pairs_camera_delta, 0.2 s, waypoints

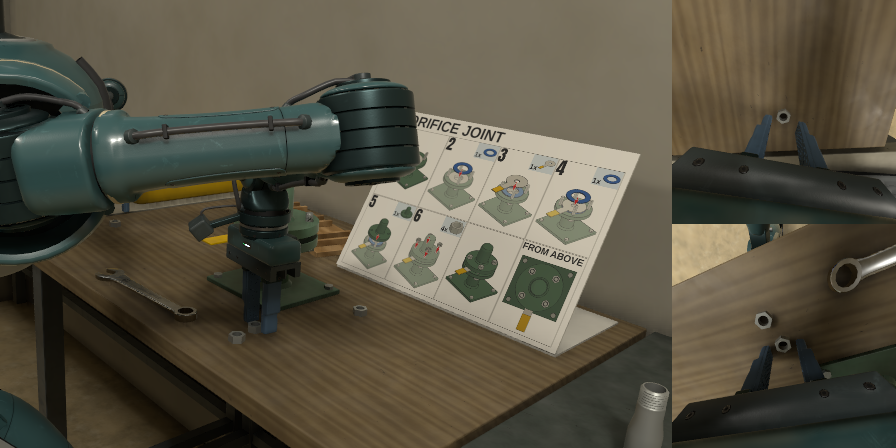R -102 127 959, -6 96 27, -61 -25 75, 34. L -424 -34 1352, -3 98 21, -87 7 -48, 34. Base. Camera 412, 8 -96 -28

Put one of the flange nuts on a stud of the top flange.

R: position x=+0 y=+3 z=+1 | base forward=+0 left=+0 turn_left=+0.0
